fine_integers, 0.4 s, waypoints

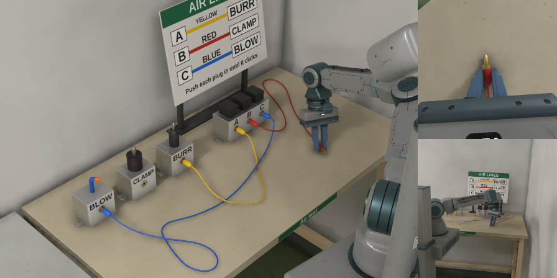R 552 -283 865, -29 10 -95, 35 94 0, 14. Base. Camera -625 1026 2147, 65 -48 -59, -60 -80 0
55176,-28278,86474,-5022,-27921,-755,1419,0,0,0

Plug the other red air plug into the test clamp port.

55650,-24004,90337,-6717,-27575,-969,0,-2,0,-11
